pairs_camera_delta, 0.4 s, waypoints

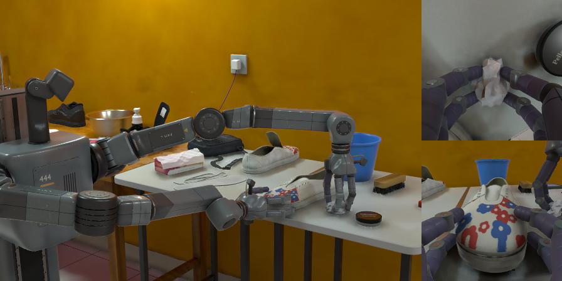R 222 198 1975, 70 -11 71, 71 15 -69, 72, tips 22 -49 176, 22 42 176, -22 64 176, -22 -65 176. L 425 210 1934, 2 97 23, 17 22 -96, 23, tips 22 20 177, 22 -22 178, -22 -28 177, -22 27 177. Camera 1545, -2 -97 -23

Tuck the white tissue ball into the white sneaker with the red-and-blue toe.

R: position x=+0 y=+0 z=+0 grip=-15 thumb thumb_x=+0 thumb_y=+9 thumb_z=+0 index index_x=+0 index_y=-12 index_z=-2 middle middle_x=+0 middle_y=-13 middle_z=+0 ring ring_x=+0 ring_y=+13 ring_z=+0 | L: position x=+0 y=+1 z=+0 grip=-23 thumb thumb_x=+0 thumb_y=-10 thumb_z=-5 index index_x=+0 index_y=+17 index_z=-7 middle middle_x=+0 middle_y=+20 middle_z=-6 ring ring_x=+0 ring_y=-20 ring_z=-6
